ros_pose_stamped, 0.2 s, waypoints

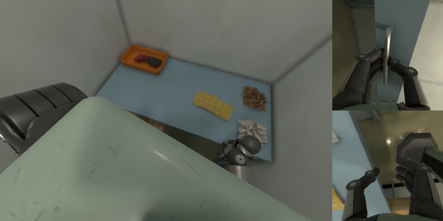R 372 -196 846, 3 2 -100, -100 -5 -3, 36, tips 0 -28 145, 23 26 146, 0 26 146, -23 26 146. L 109 411 712, 97 18 -17, 17 2 99, 0, tips 0 3 143, 23 -5 145, 0 -9 147, -23 -4 146. Base. Head 31 63. Camera 107 34 1576, 39 24 -89, 52 -85 0
right_pose: {position: {x: 0.3724, y: -0.1962, z: 0.8462}, orientation: {x: -0.725, y: 0.688, z: -0.002, w: 0.018}}
right_gripper: {position: 0.0365}
right_thumb: {thumb_x: 0.0000, thumb_y: -0.0278, thumb_z: 0.1450}
right_index: {index_x: 0.0230, index_y: 0.0265, index_z: 0.1463}
right_middle: {middle_x: 0.0000, middle_y: 0.0263, middle_z: 0.1464}
right_ring: {ring_x: -0.0230, ring_y: 0.0264, ring_z: 0.1463}
left_pose: {position: {x: 0.1086, y: 0.4109, z: 0.7120}, orientation: {x: 0.492, y: 0.585, z: 0.497, w: 0.410}}
left_gripper: {position: 0.0000}
left_thumb: {thumb_x: 0.0000, thumb_y: 0.0031, thumb_z: 0.1434}
left_index: {index_x: 0.0230, index_y: -0.0048, index_z: 0.1453}
left_middle: {middle_x: 0.0000, middle_y: -0.0091, middle_z: 0.1469}
left_ring: {ring_x: -0.0230, ring_y: -0.0045, ring_z: 0.1458}
base: {forward: 0.0000, left: 0.0000, turn_left: 0.000}
head: {pan: 0.549, tilt: 1.098}

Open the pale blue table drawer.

right_pose: {position: {x: 0.3720, y: -0.1963, z: 0.8464}, orientation: {x: -0.725, y: 0.688, z: -0.002, w: 0.019}}
right_gripper: {position: 0.0367}
right_thumb: {thumb_x: 0.0000, thumb_y: -0.0280, thumb_z: 0.1450}
right_index: {index_x: 0.0230, index_y: 0.0266, index_z: 0.1462}
right_middle: {middle_x: 0.0000, middle_y: 0.0265, middle_z: 0.1464}
right_ring: {ring_x: -0.0230, ring_y: 0.0265, ring_z: 0.1462}
left_pose: {position: {x: 0.0959, y: 0.4095, z: 0.7124}, orientation: {x: 0.493, y: 0.587, z: 0.495, w: 0.408}}
left_gripper: {position: 0.0002}
left_thumb: {thumb_x: 0.0000, thumb_y: -0.0139, thumb_z: 0.1330}
left_index: {index_x: 0.0230, index_y: 0.0025, index_z: 0.1417}
left_middle: {middle_x: 0.0000, middle_y: 0.0027, middle_z: 0.1414}
left_ring: {ring_x: -0.0230, ring_y: 0.0032, ring_z: 0.1412}
base: {forward: 0.0001, left: 0.0000, turn_left: 0.000}
